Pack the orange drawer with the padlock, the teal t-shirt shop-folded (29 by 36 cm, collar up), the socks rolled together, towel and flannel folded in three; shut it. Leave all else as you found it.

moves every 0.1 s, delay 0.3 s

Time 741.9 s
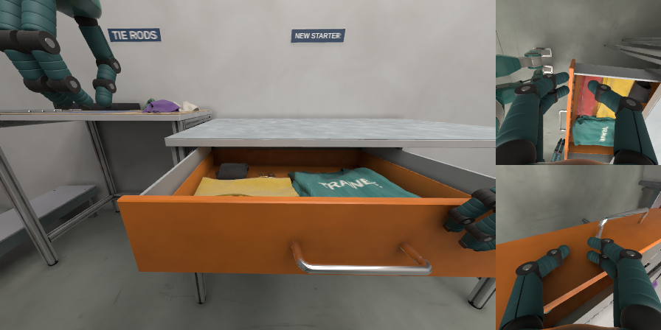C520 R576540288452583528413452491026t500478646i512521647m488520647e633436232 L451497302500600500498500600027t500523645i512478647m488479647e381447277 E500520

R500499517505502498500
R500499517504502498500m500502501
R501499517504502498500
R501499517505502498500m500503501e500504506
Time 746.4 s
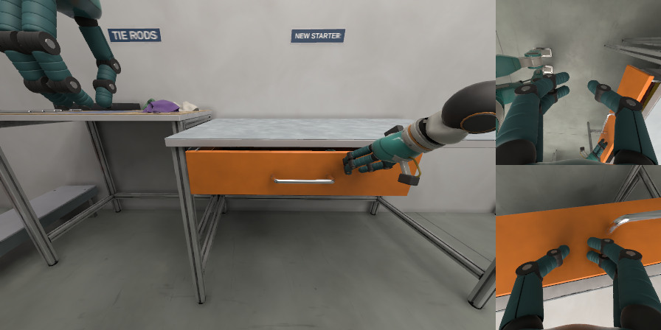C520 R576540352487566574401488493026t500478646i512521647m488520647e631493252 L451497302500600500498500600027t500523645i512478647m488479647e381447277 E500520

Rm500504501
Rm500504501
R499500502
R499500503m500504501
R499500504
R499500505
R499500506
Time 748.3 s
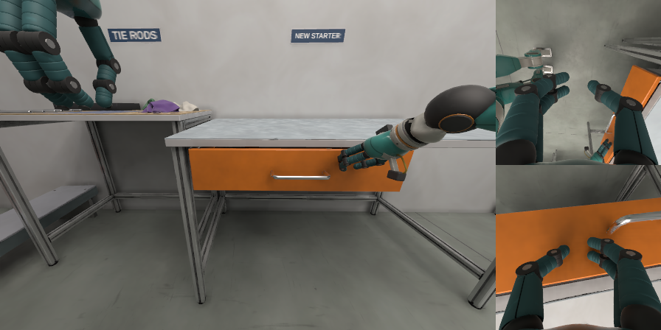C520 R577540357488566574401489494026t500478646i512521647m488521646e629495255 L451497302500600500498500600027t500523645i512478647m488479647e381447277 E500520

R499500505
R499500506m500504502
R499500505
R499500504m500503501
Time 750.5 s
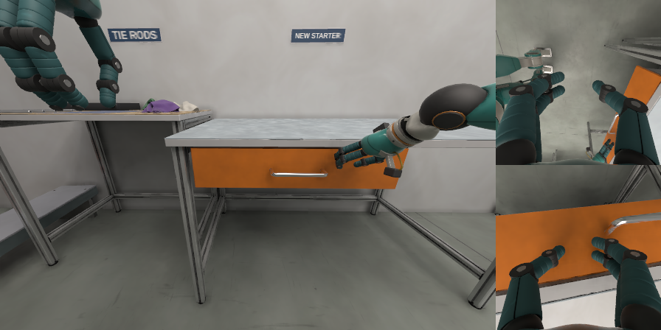C520 R577539358487566574401489493054t500464646i512535647m488535647e629494255 L451497302500600500498500600056t500537646i512464647m488464647e381447276 E500520

R502495485t500484500i500517499m500517499 Lt500518499
R502494485499501499500i500510499m500510499 Lt500508499i500491499m500489499
R502493486498501499500t500494499 Lt500503499
R501492486497500500500t500497499 Lt500501500
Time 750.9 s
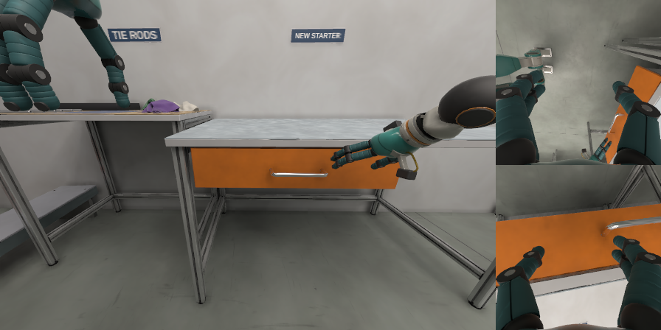C520 R577537351488566574401488494119t500431646i512568647m488568647e632490250 L451497302500600500498500600120t500570646i512432648m488434647e381447276 E500520

R501492486495499499500
R502492487494500499500
R502491487494500499500
R502490487495500499500
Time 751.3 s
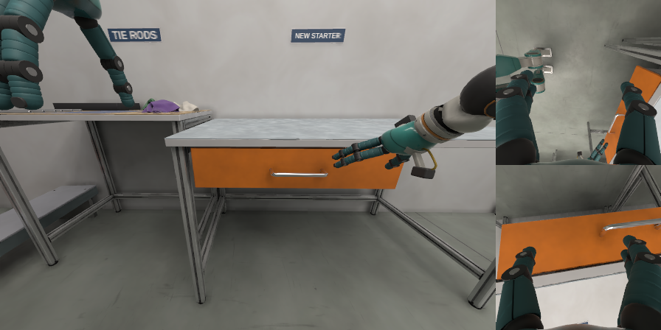C520 R578534344489569572401489495126t500425645i512574646m488574646e635484248 L451497302500600500498500600126t500576645i512426647m488426646e381447276 E500520

R502490488495500499500
R502490488495500499500
R502489488495499499500
R502489487494499499500
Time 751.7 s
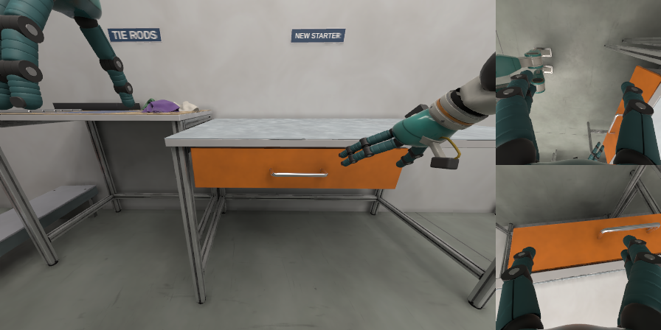C520 R579530338490575565401491496126t500425645i512574646m488574646e636477247 L451497302500600500498500600126t500576645i512426647m488426646e381447276 E500520

R502488488494500499500
R502488489495500500500
R503488488495500499500
R502489488494500499500
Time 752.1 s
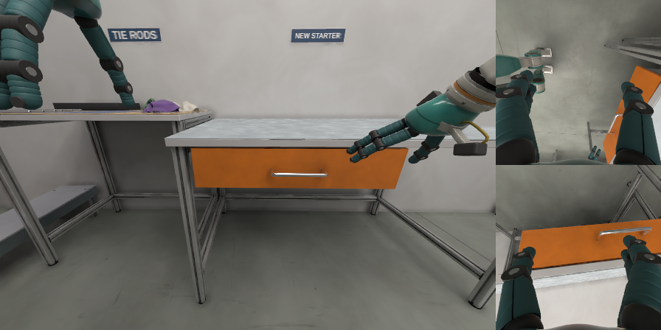C520 R580526333491580559400492496126t500425645i512574646m488574646e637468245 L451497302500600500498500600126t500576645i512426647m488426646e381447276 E500520

R502489489494500499500
R502488489494500499500
R502488489494500499500
R502488489494500499500
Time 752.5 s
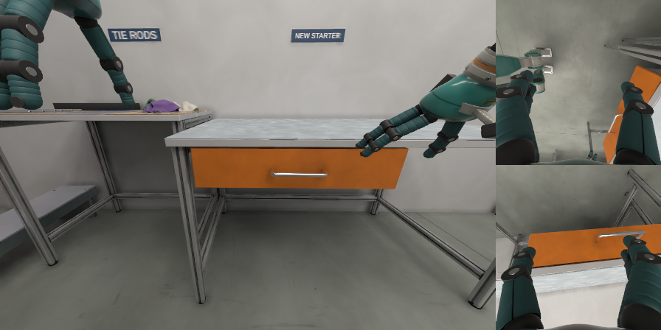C520 R581521328492585553400492497126t500425645i512574646m488574646e637461244 L451497302500600500498500600126t500576645i512426647m488426646e381447276 E500520

R502488490494500499500
R502488490494500499500
R502488490494500499500
R502487490493500499500
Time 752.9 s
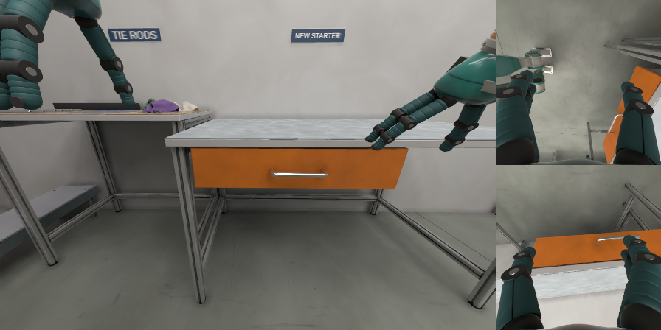C520 R582515322493589545400494498126t500425645i512574646m488574646e637455242 L451497302500600500498500600126t500576645i512426647m488426646e381447276 E500520

R502487490493499499500
R502487491494499499500
R502488491494500499500
R502488491494500499500
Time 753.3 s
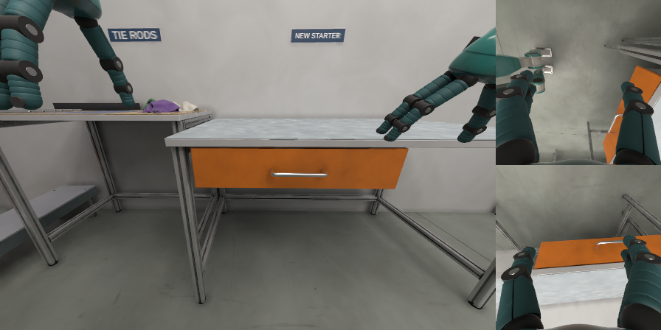C520 R582510318495593536400495498126t500425645i512574646m488574646e636452242 L451497302500600500498500600126t500576645i512426647m488426646e381447276 E500520

R502489492495500499500
R501491494496500499500
R501494496497500499500
R500497498498500500500
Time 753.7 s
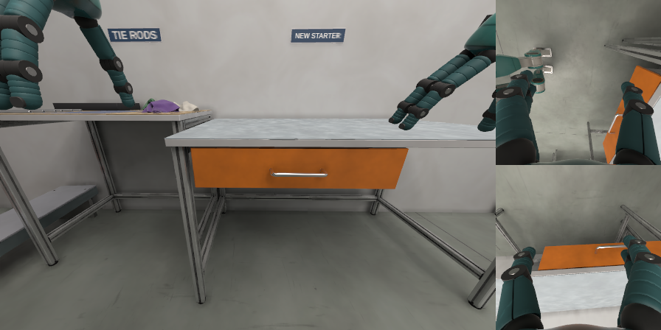C520 R583504313496596527400496498126t500425645i512574646m488574646e636450242 L451497302500600500498500600126t500576645i512426647m488426646e381447276 E500520

hold
hold
hold
hold
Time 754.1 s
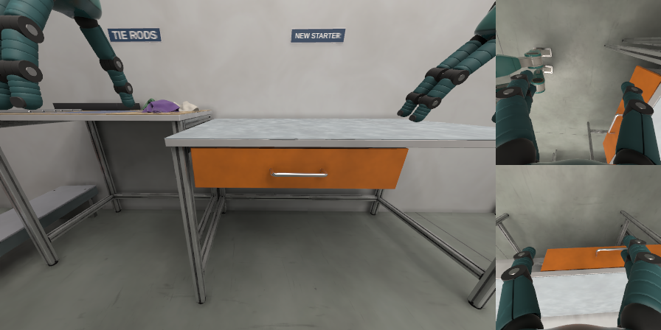C520 R583502312496597524400497498126t500425645i512574646m488574646e636451243 L451497302500600500498500600126t500576645i512426647m488426646e381447276 E500520

hold
hold
hold
hold
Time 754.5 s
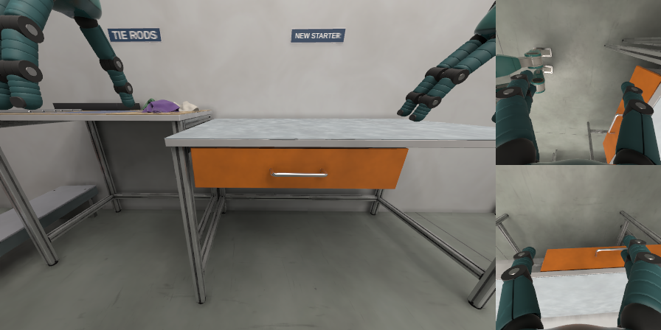C520 R584502312496597524400497498126t500425645i512574646m488574646e636451243 L451497302500600500498500600126t500576645i512426647m488426646e381447276 E500520

hold
hold
hold
hold
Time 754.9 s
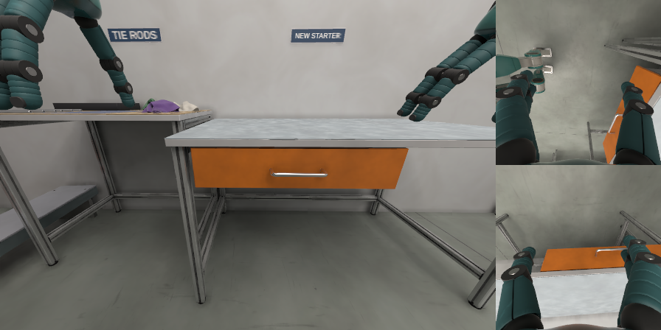C520 R584502312496597524400497498126t500425645i512574646m488574646e636451243 L451497302500600500498500600126t500576645i512426647m488426646e381447276 E500520

done
